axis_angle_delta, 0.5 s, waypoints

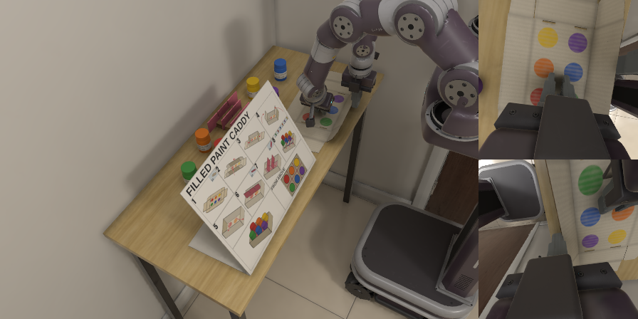R 358 -64 42, -2 -1 -100, 100 5 -2, 0. L 455 -11 19, 4 -51 -86, -100 -6 -1, 16. Base. Camera 59 952 969, 41 -51 -75, -84 -53 -10

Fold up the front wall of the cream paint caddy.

right position: 3.9 0.1 0.4; rotation: -0.11 -0.89 -0.45 0.2
left position: -0.2 -0.1 -1.0; rotation: 0.80 0.51 -0.31 0.7; gripper: 1.6
base: 0.0 0.0 0.0
